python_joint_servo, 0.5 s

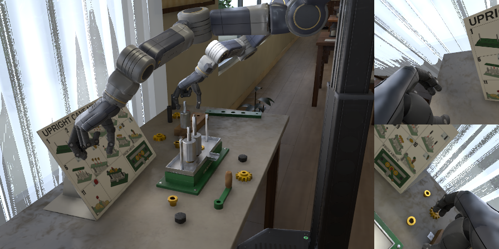R joints 44 51 -101 109 16 -78 68, 451 -82 178, 0 1 -100, 100 4 0, 60, tips 15 9 125, 24 85 125, 6 85 125, -10 41 66, -21 40 59. L joints -3 84 99 69 -58 -55 -54, 589 485 252, 0 0 -100, -91 -42 0, 45, tips 15 -17 125, 24 -76 126, 6 -76 125, -10 -41 66, -21 -39 59. Torso joints 678. Base. Camera 242 1200 622, 15 -91 -37, -99 -15 -3
right.servo_j([0.764, 0.882, -1.757, 1.903, 0.276, -1.366, 1.181])
right.gripper.move(0.060)
right.move_thumb(0.015, 0.009, 0.125)
right.move_index(0.024, 0.085, 0.125)
right.move_middle(0.006, 0.085, 0.125)
right.move_ring(-0.010, 0.041, 0.066)
right.move_little(-0.021, 0.040, 0.059)
left.servo_j([-0.060, 1.473, 1.721, 1.212, -1.009, -0.954, -0.943])
left.gripper.move(0.045)
left.move_thumb(0.015, -0.017, 0.125)
left.move_index(0.024, -0.076, 0.126)
left.move_middle(0.006, -0.076, 0.125)
left.move_ring(-0.010, -0.041, 0.066)
left.move_little(-0.021, -0.039, 0.059)
torso.move(0.678)
base.move(0.000, 0.000, 0.000)

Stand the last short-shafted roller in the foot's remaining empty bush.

right.servo_j([1.099, 0.955, -1.887, 1.799, 0.358, -1.049, 1.015])
right.gripper.move(0.061)
right.move_middle(0.006, 0.085, 0.126)
left.servo_j([-0.060, 1.473, 1.720, 1.212, -1.009, -0.953, -0.942])
left.move_index(0.024, -0.076, 0.125)
left.move_middle(0.006, -0.077, 0.125)
left.move_ring(-0.010, -0.040, 0.066)
